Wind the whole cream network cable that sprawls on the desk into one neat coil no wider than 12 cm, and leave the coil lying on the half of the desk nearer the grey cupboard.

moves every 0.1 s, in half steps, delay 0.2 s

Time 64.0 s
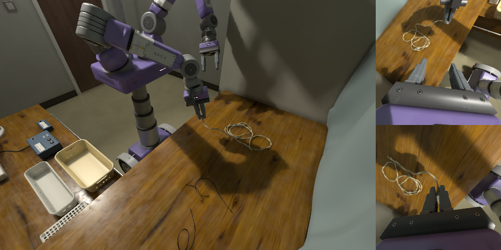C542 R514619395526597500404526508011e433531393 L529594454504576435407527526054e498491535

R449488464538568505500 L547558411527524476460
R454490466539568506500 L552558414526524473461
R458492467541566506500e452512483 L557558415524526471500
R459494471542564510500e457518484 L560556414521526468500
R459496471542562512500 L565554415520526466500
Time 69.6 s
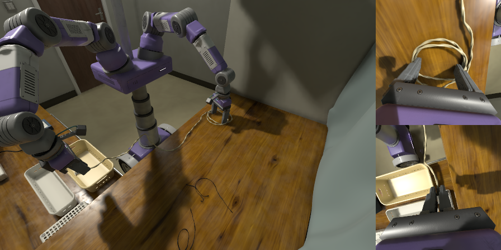C542 R414624329516597518574501432011e391532384 L541647428500600500453500588082e496542466

R436530428477504523500 L500502500500500500490
R438532427475506525500 L500500500500492500500
R438534429472508526500 L500500500500454500490
R444532434474506525500 L502502499500414500490
R464518458484502517500 L500500500500394500460
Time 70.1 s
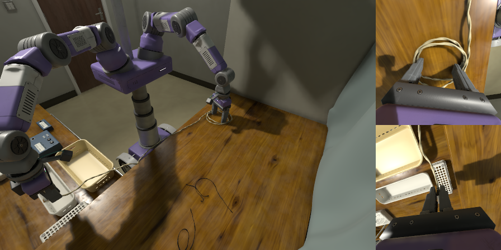C542 R397632310496600497570501428011e394546381 L541647428500600500447500585065e496542466

L501500502500392500500
R499500498 L501500502500390500500e477512483
L500500500500390500500
L500500500502392499500
L500500500502398499540
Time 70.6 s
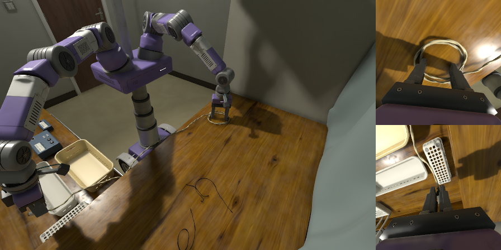C542 R390635302486598488569501427011e396554381 L542647428500600500400500503051e491544462

L500500500500436500540
L500500500500478500540
L500500500500496500540
L500500500500500500540
L500500500500502500533
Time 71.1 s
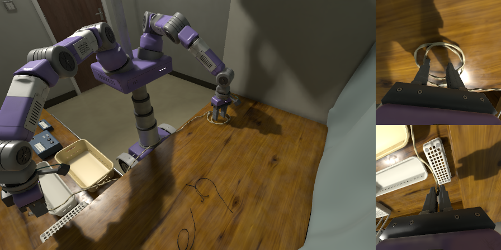C542 R390636302486598488569500427011e396554381 L542647428500600500415500447048e488547460

hold
hold
hold
hold
hold
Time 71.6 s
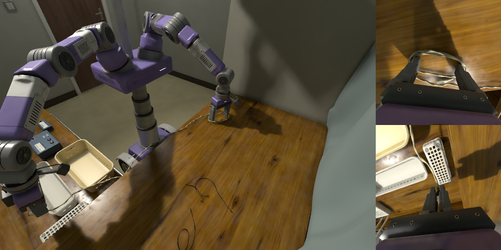C542 R390636302486598488569500427011e396554381 L542647428500600500415500447087e488547460

hold
hold
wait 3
R502504501501502498500 L500500500500544500500
R507508504503502497500 L500500500500590500500
R509508510505500495500 L500502500500608500500
